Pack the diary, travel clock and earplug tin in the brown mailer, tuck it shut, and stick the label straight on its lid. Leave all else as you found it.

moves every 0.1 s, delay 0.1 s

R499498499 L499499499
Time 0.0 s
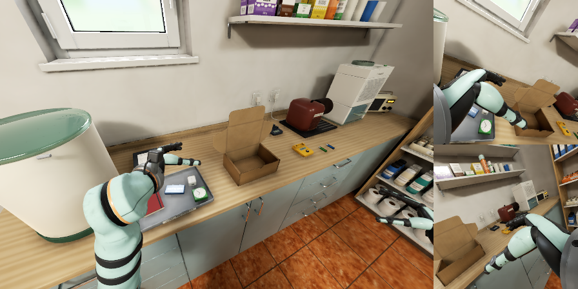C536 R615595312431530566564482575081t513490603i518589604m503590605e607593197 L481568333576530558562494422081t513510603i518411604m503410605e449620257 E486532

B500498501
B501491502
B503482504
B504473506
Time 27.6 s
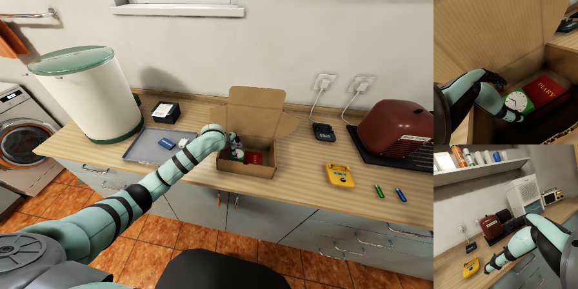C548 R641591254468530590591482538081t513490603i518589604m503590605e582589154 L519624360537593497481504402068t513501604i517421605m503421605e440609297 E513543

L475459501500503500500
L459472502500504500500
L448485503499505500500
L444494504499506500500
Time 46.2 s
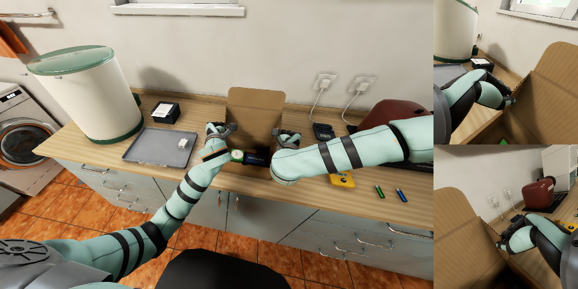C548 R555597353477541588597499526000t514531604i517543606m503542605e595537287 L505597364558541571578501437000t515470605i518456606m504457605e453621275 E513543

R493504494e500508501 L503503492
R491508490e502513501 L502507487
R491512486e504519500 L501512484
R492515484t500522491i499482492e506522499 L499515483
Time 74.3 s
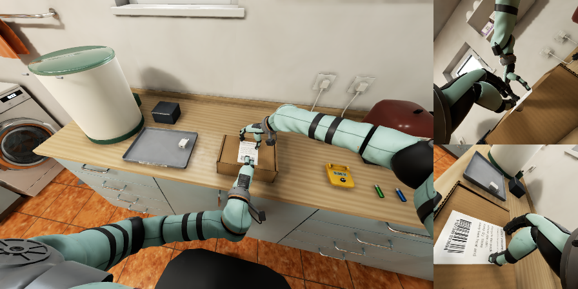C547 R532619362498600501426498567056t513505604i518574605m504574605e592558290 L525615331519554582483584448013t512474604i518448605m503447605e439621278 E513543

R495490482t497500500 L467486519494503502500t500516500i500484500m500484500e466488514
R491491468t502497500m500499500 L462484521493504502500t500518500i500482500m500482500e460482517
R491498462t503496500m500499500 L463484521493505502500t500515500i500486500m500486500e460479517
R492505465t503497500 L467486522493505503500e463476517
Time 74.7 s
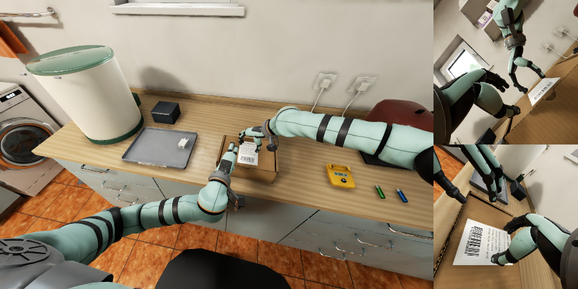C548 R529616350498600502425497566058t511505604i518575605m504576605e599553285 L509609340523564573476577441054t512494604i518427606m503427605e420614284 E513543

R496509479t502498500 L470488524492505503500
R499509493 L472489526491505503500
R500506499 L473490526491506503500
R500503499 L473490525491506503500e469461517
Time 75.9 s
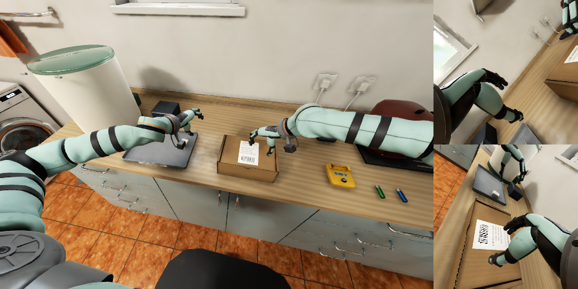C548 R540607345492600498429496571060t513503604i518575605m504576605e608547279 L478599368527587542454550426062t512498604i518424606m503424605e390571298 E513543

R549492499496506506500
R548492499496506506500
R547492500495506506500
R547492500495506506500e512503483
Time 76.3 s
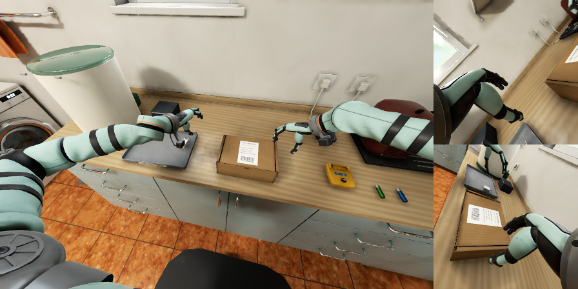C548 R561604345483598493437494577060t513503604i518575605m504576605e618549269 L478599368527587542454550426062t512498604i518424606m503424605e390570298 E513543

R545492499496506506500e510502485
R541493499496506505500e507503489
R531495500497504504500e503503495
R520496500498502502500
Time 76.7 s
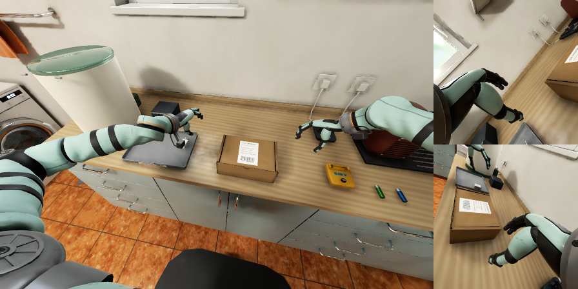C548 R581601345473595489444494583060t513503604i518575605m504576605e623551262 L478599368526587542454550426062t512498604i518424606m503424605e390571298 E513543

R509497499499501501500
hold
hold
hold
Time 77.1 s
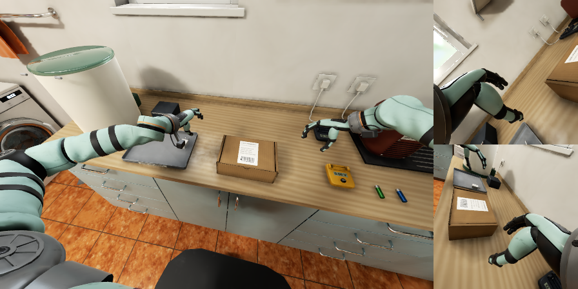C548 R584601345471595488445494583060t513503604i518575605m504576605e623551261 L478600368526587542454550426062t512498604i518424606m503424605e390571298 E513543

hold
hold
R499499499
L500498498
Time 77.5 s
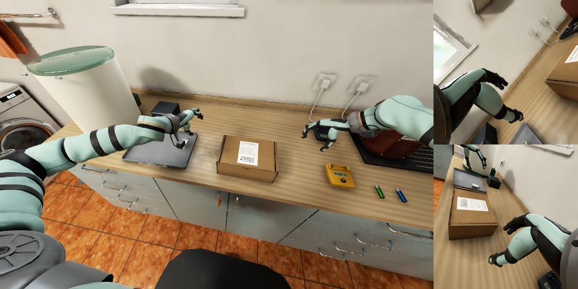C548 R583601345472595488445494583060t513503604i518575605m504576605e623551261 L478600368526587542454550426062t512498604i518424606m503424605e390571298 E513543

hold
hold
hold
hold
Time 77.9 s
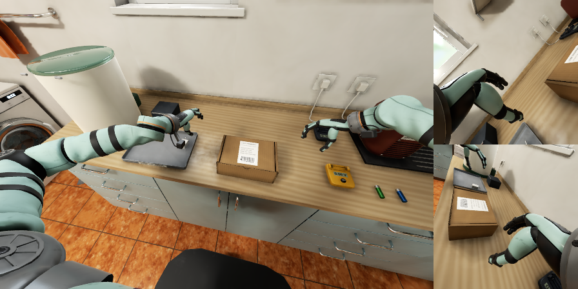C548 R583601345472595488445494583060t513503604i518575605m504576605e623551261 L478600368526587542454550426062t512498604i518424606m503424605e390571298 E513543

done
